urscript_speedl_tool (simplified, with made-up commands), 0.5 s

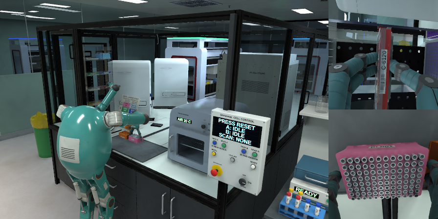R -274 893 2244, 0 100 1, -76 -1 65, 126, tips 0 -76 145, 12 75 147, -12 75 146. L -572 441 2496, -48 12 87, 9 99 -8, 12, tips 0 15 144, 12 -14 146, -12 -15 146. Base. Camera 938, 0 26 96, 100 -1 0

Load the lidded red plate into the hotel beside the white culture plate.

right: speedl(in_tool([0.000, 0.000, 0.000, 0.00, 0.00, 0.00]), a=5)
right: rq_move(0)
right: set_thumb([0.000, 0.000, 0.000])
right: set_index([0.000, 0.000, 0.000])
right: set_middle([0.000, 0.000, 0.000])
left: speedl(in_tool([0.009, 0.006, -0.021, 0.00, -0.01, -0.01]), a=5)
left: rq_move(199)
left: set_thumb([0.000, 0.027, 0.004])
left: set_index([0.000, -0.025, 0.004])
left: set_middle([0.000, -0.024, 0.004])
set_base([0.000, 0.000, 0.000])
